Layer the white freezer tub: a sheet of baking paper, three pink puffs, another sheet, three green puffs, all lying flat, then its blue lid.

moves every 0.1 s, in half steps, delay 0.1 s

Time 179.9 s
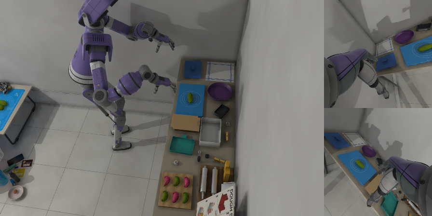C551 R485841560500600500598500519096t515488623i521606624m504606625r487607622e396818528 L486843658500600500402500481096t515512623i521394624m504394625r487393622e427839704

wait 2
B501497500
B502493500
B504490500
B505487500
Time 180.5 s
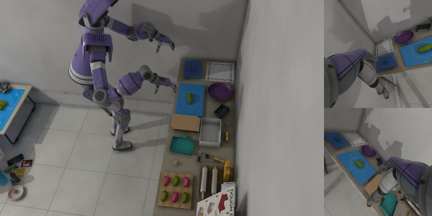C551 R486841557500600500598500519096t515488623i521606624m504606625r487607622e398818525 L487843656500600500402500481096t515512623i521394624m504394625r487393622e428839701

B505484500
B506481500
B508479500
B509477500
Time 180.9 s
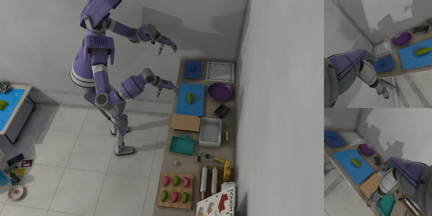C551 R490841550500600500598500519096t515488623i521606624m504606625r487607622e402818518 L491843649500600500402500481096t515512623i521394624m504394625r487393622e432839694

B509474500
B510471500
B511469500
B511468500
